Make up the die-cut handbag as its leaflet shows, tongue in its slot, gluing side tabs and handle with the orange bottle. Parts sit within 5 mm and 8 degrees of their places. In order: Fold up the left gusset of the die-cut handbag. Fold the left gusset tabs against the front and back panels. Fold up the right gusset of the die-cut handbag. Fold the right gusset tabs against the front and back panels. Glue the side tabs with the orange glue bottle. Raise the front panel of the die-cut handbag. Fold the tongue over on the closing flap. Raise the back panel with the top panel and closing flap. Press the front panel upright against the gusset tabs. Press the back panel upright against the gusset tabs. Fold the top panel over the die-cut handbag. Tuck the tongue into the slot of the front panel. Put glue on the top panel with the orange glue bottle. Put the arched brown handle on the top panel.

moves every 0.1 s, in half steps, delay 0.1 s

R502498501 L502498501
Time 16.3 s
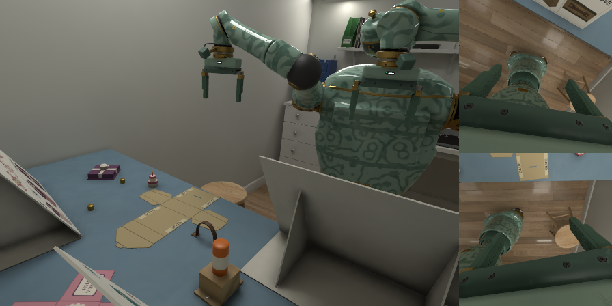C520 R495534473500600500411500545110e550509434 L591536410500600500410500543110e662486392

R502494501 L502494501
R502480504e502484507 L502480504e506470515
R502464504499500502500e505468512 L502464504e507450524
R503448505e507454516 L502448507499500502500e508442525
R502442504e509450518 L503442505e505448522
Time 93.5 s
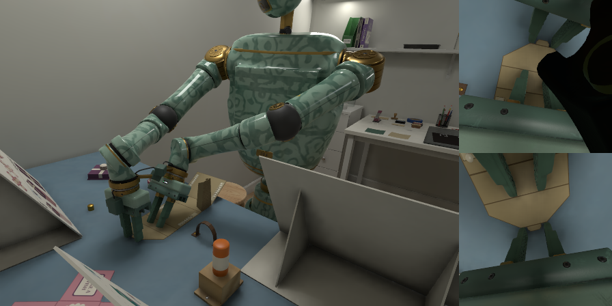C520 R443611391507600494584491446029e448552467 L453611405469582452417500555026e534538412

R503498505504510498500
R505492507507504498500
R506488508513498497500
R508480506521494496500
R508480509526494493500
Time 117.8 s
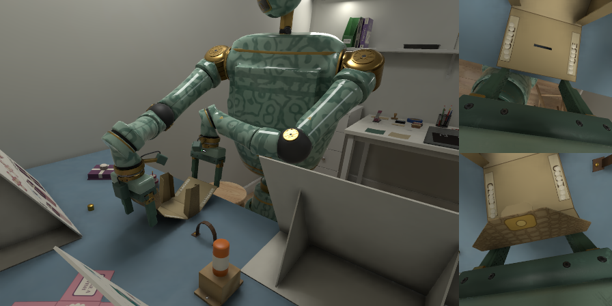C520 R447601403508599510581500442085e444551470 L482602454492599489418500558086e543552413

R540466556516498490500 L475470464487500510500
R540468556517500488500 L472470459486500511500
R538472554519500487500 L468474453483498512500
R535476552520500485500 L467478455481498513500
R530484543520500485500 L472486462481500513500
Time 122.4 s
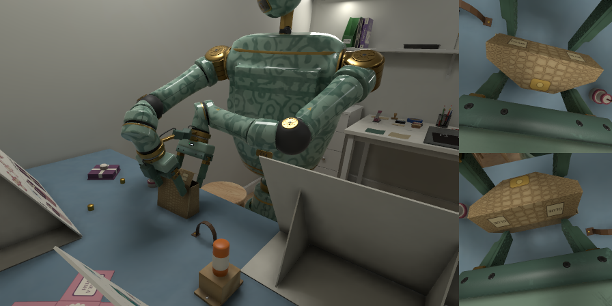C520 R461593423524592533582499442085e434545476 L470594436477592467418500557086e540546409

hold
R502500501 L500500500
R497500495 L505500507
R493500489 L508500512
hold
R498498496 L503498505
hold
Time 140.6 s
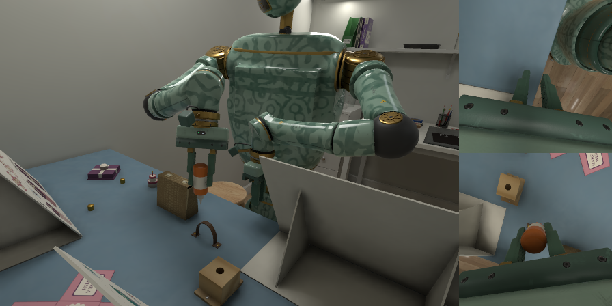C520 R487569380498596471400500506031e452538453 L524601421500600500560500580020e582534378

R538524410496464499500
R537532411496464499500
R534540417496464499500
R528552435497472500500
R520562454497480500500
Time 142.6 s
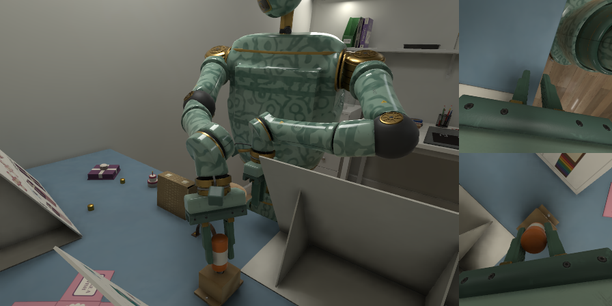C520 R498593354510595472405501468031e481535441 L524601422500600500560500580020e582534378

R501502498
R500502500
R499500502
hold
hold
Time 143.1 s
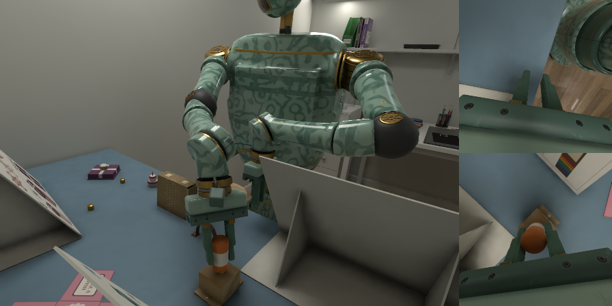C520 R498593354510595471405500468031e481535441 L524601421500600500560500580020e582534378

R500506500 L516498521500502500500
R500512500 L531498535
R500512500 L526500529500502500500
R500508500499500502513
hold
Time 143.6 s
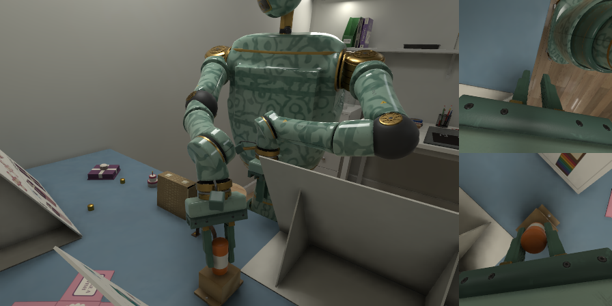C520 R498595354510595471405500468034e482536441 L529601426500600500561500579020e582535378

hold
L499498502
R502496501500500500508
R500480500
R500458500
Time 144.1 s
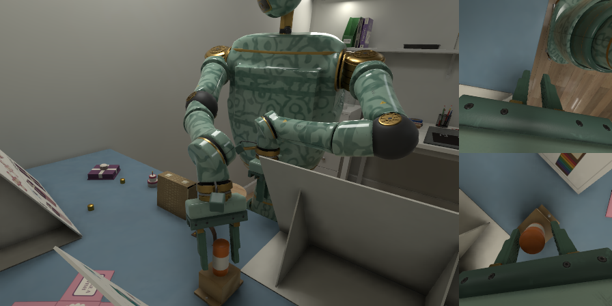C520 R498596354509595471405499468052e482536441 L528601426500600500561500579020e582535378

R500426500
R499410507500496500500
R493442528505486504500
R488488552511476506496
R486516564512470507500e455528523
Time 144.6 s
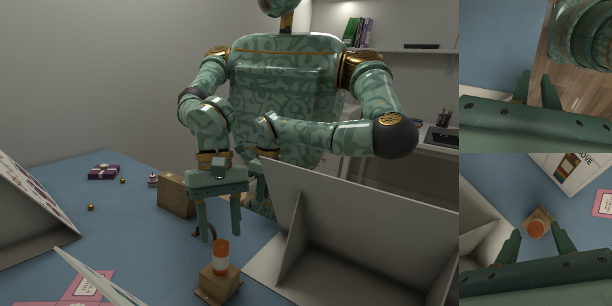C520 R497580357509596473407498462052e473536443 L529601426500600500561500579020e582535378

R487518567512468510496
R485520568512468510500
R485518568514468509500
R485520568514468509500
R485518568514468509496
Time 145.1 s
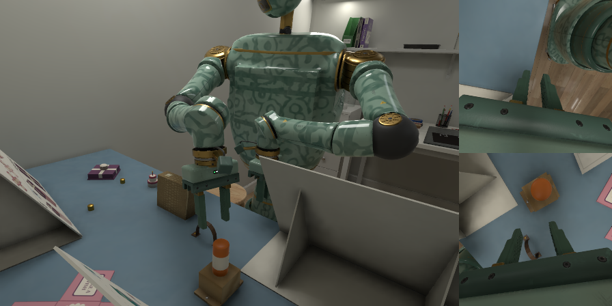C520 R494584372507598484420496441046e464541448 L528601426500600500561500579020e582535378

R487520570514468509500
R487518570514468509500
R487520567514468509500
R488518562514470509500
R491512542508480506500
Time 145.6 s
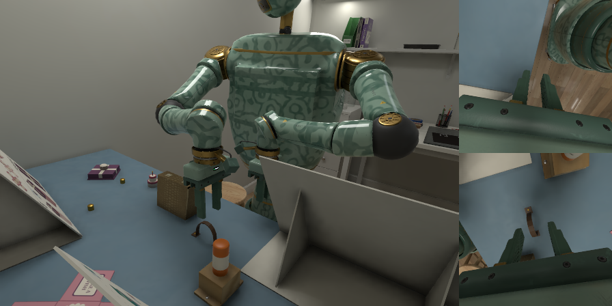C520 R490589389502600496439498421042e456546455 L528601426500600500561500579020e582535378

R496504517503492503497
hold
R502500501503500500500
R502500501
hold
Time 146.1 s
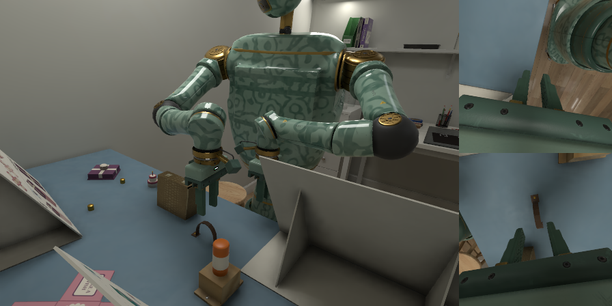C520 R489591394500600500447500415039e454546457 L528601426500600500561500579020e582535378

hold
R499530494500504500494
R496560489500510500487
R496564492
R498546499
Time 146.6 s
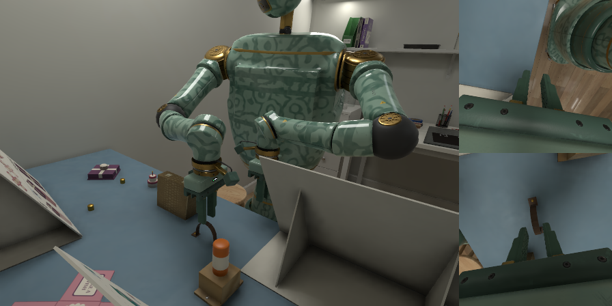C520 R488600392500600501443500418026e457550458 L528601426500600500561500579020e582535378

R500524503
hold
R500500500
R500500500500500500488
hold
hold
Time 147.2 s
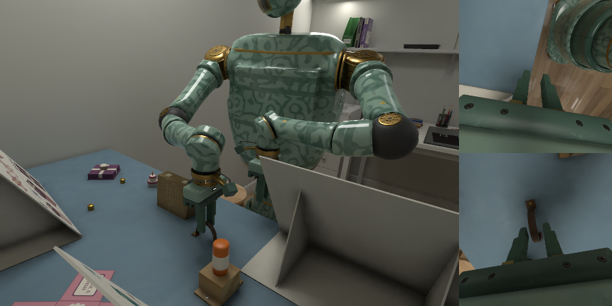C520 R488603393500600500443500418026e458552458 L528601426500600500561500579020e582535378

hold
R502500501500500500494
hold
R502500501500500500495
hold
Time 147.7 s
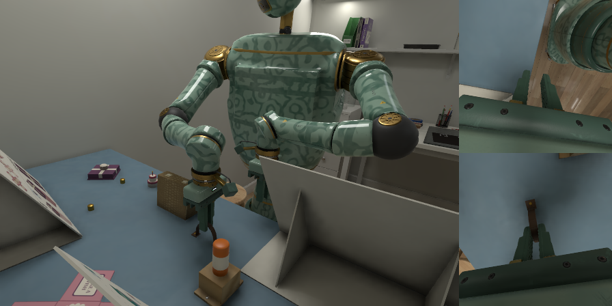C520 R488603393500600500443500418011e458552458 L528601426500600500561500579020e582535378

R500498500
R500492500
R500480500
R500462500
R500448500
R500462500
R499484502
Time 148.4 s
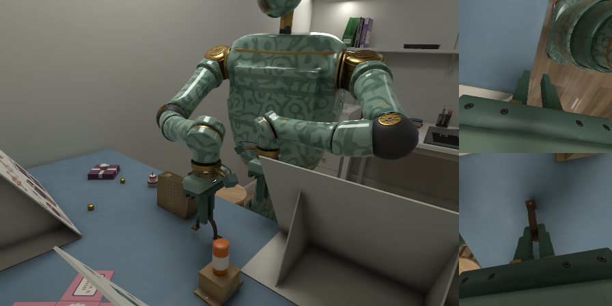C520 R489596392500600500443500418011e456548457 L528601426500600500561500579020e582535378

hold
hold
R490464515
R482426529499502502500
R475406537e446452510
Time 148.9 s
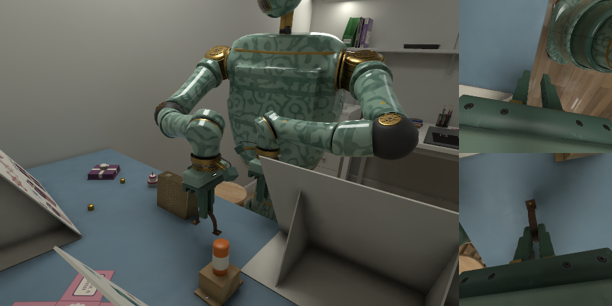C520 R488592394500600500443500418011e454546457 L529601426500600500561500579020e582535378

R477410538
R476414539
R470424546
R459448560501502498500
R452476572500504500500e442482561
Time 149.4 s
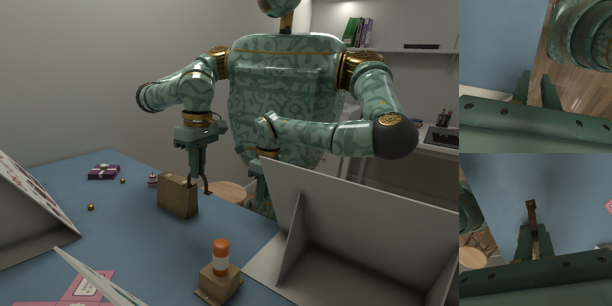C520 R481570403499600499442499419011e440532461 L528601426500600500561500579020e582535378

R448498579e446502572
R447512581502504501500e450508580
R447528581e457520587
R453534573502504501500
R471524548
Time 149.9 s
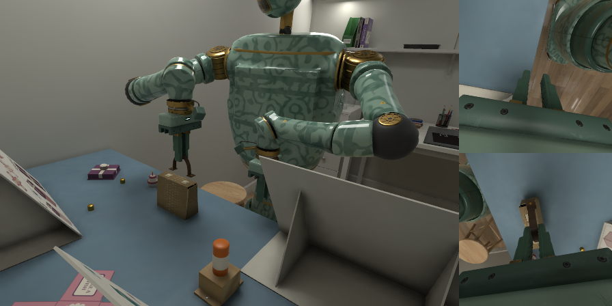C520 R468570423499600498439498420011e426532480 L528601426500600500561500579020e582535378

hold
hold
hold
R500508500
R502516501
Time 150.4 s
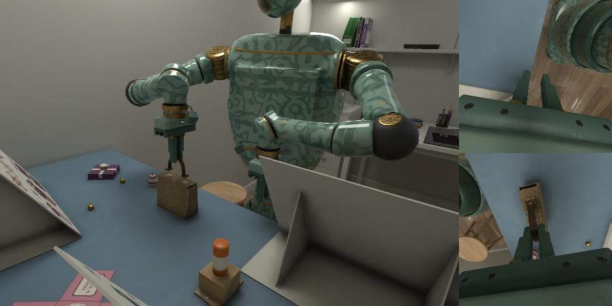C520 R464573428498600499439498421011e424534487 L528601426500600500561500579020e582535378

R503516500498498499500
R503512500
R500508500500500500500
R499506502
R500506500
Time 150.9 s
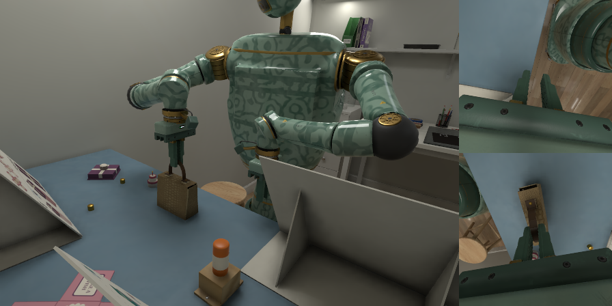C520 R464577428499600498439498421011e424537487 L528601426500600500561500579020e582535378

hold
R502502501
hold
hold
hold
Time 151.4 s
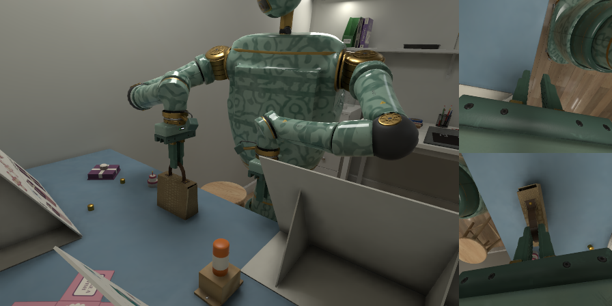C520 R464577428499600499439498421011e425538488 L528601426500600500561500579020e582535378

hold
R500502500
hold
hold
R502504501
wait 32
R502502501
R502500501500500500511
hold
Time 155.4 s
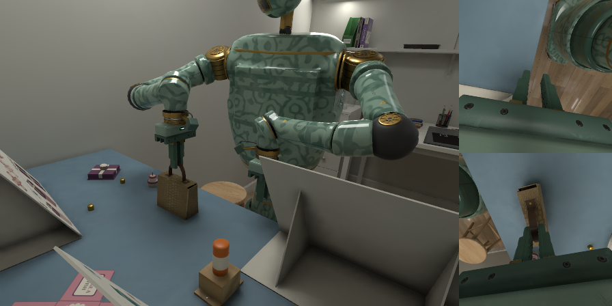C520 R464577428499600498439498421011e425538488 L528601426500600500561500579020e582535378

R502500501
hold
R502498501500500500514
hold
R502496501499500502504
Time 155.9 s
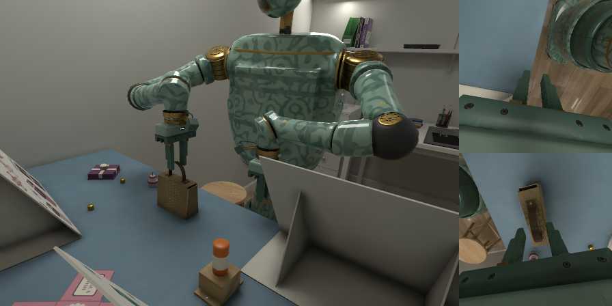C520 R465578429499600498439498421036e425538488 L528601426500600500561500579020e582535378

R502478501
R500456500500500500500
R500430500
R500412503e486434483
R500402503e488426483
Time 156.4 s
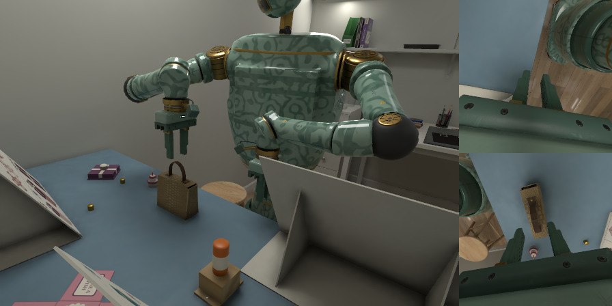C520 R465567429498600498439497421040e423531486 L528601426500600500561500579020e582535378

R500406503e491426485
R502438501
hold
hold
hold
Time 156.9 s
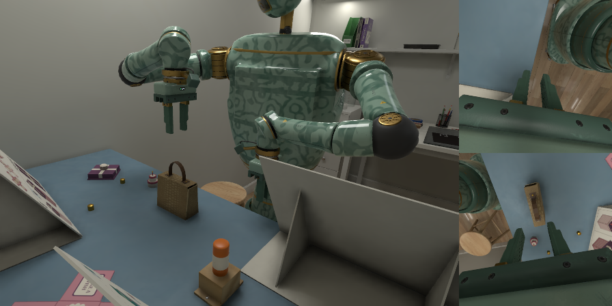C520 R465551429499600498439498421040e421517483 L528601426500600500561500579020e582535378

hold
hold
hold
hold
hold
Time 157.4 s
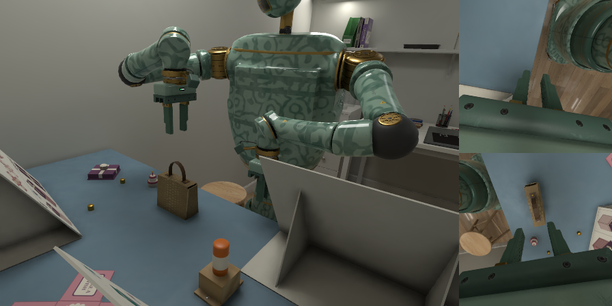C520 R465551429499600498439498421040e421517483 L528601426500600500561500579020e582535378

hold
hold
hold
hold
hold
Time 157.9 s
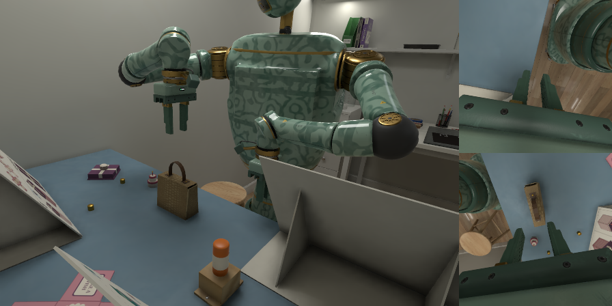C520 R465551429499600498439498421040e421517483 L528601426500600500561500579020e582535378

done
